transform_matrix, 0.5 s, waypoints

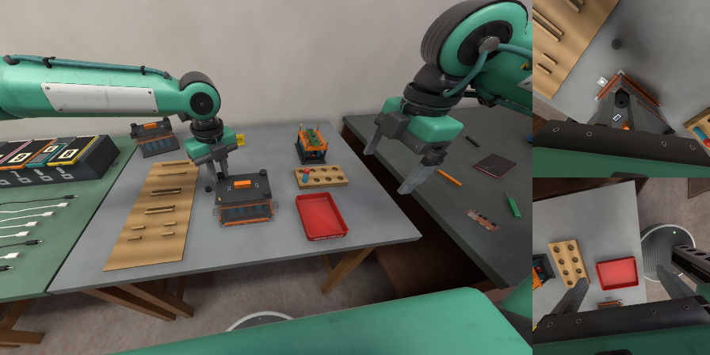R 372 -297 215, -1 0 -100, -100 0 1, 110. L 501 63 120, 0 0 -100, 51 -86 0, 21. Base. Head -8 45. Camera 135 -13 457, 70 -10 -71, -14 -99 0
right matrix: 0.001 -1.000 -0.005 0.372 -1.000 -0.001 -0.004 -0.297 0.004 0.005 -1.000 0.215; gripper: 0.110
left matrix: 0.859 0.512 0.001 0.501 0.512 -0.859 -0.001 0.063 0.000 0.002 -1.000 0.120; gripper: 0.021
base: 0.000 0.000 0.000
head: -0.144 0.779

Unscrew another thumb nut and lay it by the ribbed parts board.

left matrix: 0.267 0.964 0.004 0.501 0.964 -0.267 0.002 0.063 0.003 0.004 -1.000 0.122; gripper: 0.000
head: -0.142 0.779
